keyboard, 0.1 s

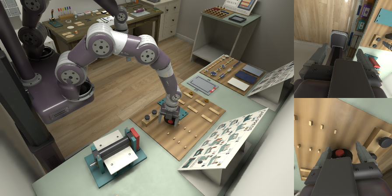R 154 782 632, 0 100 0, -97 0 25, 79. L -113 532 908, 0 100 0, 70 0 -71, 94. Base. Camera 1679, 3 69 72, 100 -5 0

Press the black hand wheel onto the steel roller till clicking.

-
